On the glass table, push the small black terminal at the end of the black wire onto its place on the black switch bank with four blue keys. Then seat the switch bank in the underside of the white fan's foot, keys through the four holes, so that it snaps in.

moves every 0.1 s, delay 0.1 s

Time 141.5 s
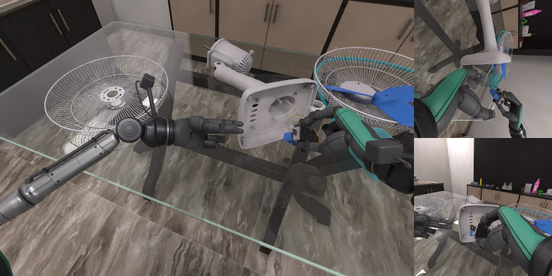C551 R549585319447574542526467591020t514526624i523561626m507562627r490543556l478542551e627538217 L514585328596487477475430433078t515500625i524407625m506407625r490460566l479461559e400581263

R497509508502513512500 L488493508510494513500
R497508507502513512500 L488492508510494512500
R497508507502514511500 L488493508510493512500
R497508507502514511500 L488493508510493513500
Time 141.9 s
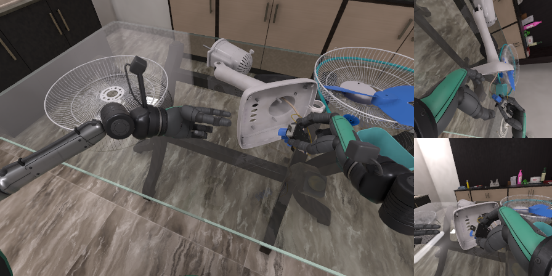C551 R547588323445562555549471582020t514526624i523561626m507562627r490543556l478542551e625545222 L509583332599508486494438422078t515500625i524407625m506407625r490460566l479461559e394574266

R497509507502514512500 L489492507510494513500
R496509508502514512500 L489493508510494513500
R496509508502513511500 L489493508509493513500
R496509507502513511500 L489493508509493513500
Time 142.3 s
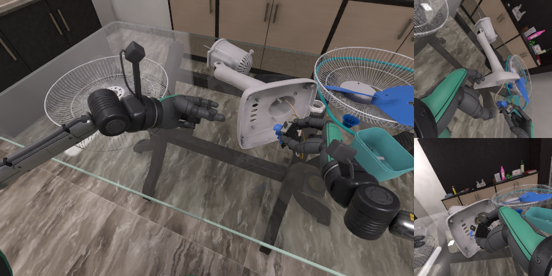C551 R546592327448551568570479569020t514526624i523561626m507562627r490543556l478542551e622554229 L504581336596529499513452413078t515500625i524407625m506407625r490460566l479461559e392571266

R496508507502514512500 L490493507510493513500
R496508507501514512500 L491494507510493513500
R496509508501513511500e482526509 L494496508510494513500
R496509508502513511500e479530505 L507503512510494513500
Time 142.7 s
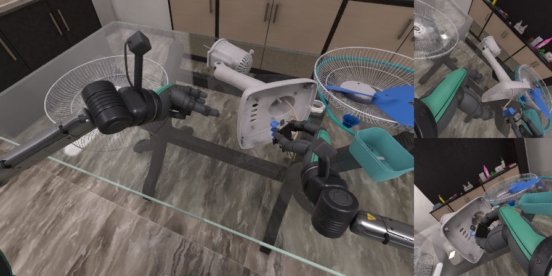C551 R545595330455540580585492552020t514526624i523561626m507562627r490543556l478542551e616564235 L499579340588546514531469410078t515500625i524407625m506407625r490460566l479461559e393572268

R495509509502513511500e476531504 L521510514509493513500
R493511517501510509500e472532505 L528513515509493512500
R491512524501507506500e469530505 L528512514509495511500
R490512525e472524505 L523510510507496509500
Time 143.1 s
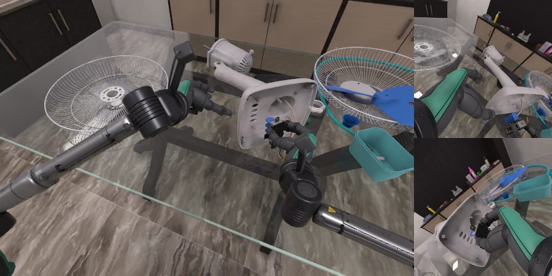C551 R542599337464532587593504537020t514526624i523561626m507562627r490543556l478542551e606577237 L507583347576558529543489410078t515500625i524407625m506407625r490460566l479461559e406580275

R491508521e478517504 L517507507505497506500
R495504511500500500500 L509504503503498503500
L503501501501499501500
R500499500
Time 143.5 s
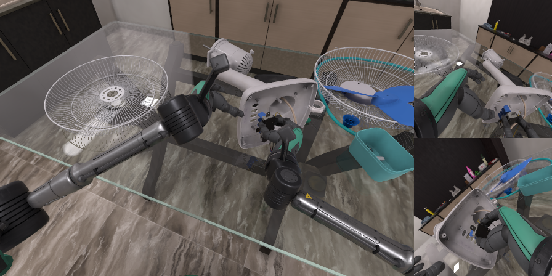C551 R540603344465531588593505535020t514526624i523561626m507562627r490543556l478542551e596585239 L513586349570562536547498412078t515500625i524407625m506407625r490460566l479461559e416584278

hold
hold
R498499502500502501500 L506504503t500497500i500505500m500504500
R497499504500503502500e489508500 L513509506t500491500m500505500
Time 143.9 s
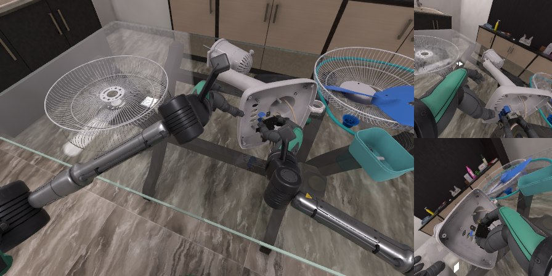C551 R540602345465531588594505535020t514526624i523561626m507562627r490543556l478542551e596585239 L513586350570562536547498412078t515500625i524407625m506407625r490460566l479461559e417584279

R496498505500503503500e486510498 L517511507t500491500i500505500m500505500
R497499504500503503500e487509499 L517510507500501500500t500497500i500505500m500505500
R497499505500503502500e488508500 L517510508t500498500i500505500m500505500
R497500505500502501500e489507500 L516510508t500491499i500505500m500505499r500500499l500500499
